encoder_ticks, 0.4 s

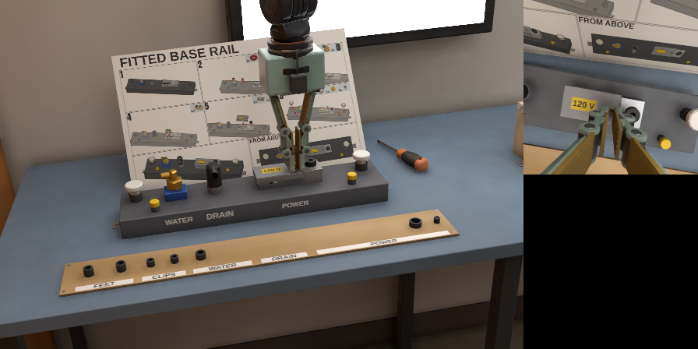R joints 67 49 89 0 42 -160, 364 -804 100, 0 0 -100, -100 -4 0, 7. Torso joints 152. Base. Camera 604 395 677, -12 -89 -45, -98 17 -6
2816,2603,3057,2047,2528,231,7,152,0,0,2048

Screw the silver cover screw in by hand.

2812,2608,3046,2048,2538,643,0,152,0,0,2048
